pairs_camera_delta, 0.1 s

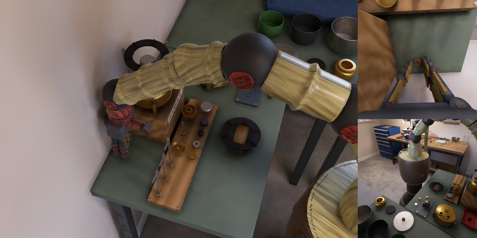R -172 90 1319, -4 56 83, -33 78 -54, 33. Camera 1162, -2 -57 -82

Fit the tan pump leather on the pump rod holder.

position x=+1 y=+4 z=+5 rotation rx=+0.1 ry=-0.2 rz=+0.1
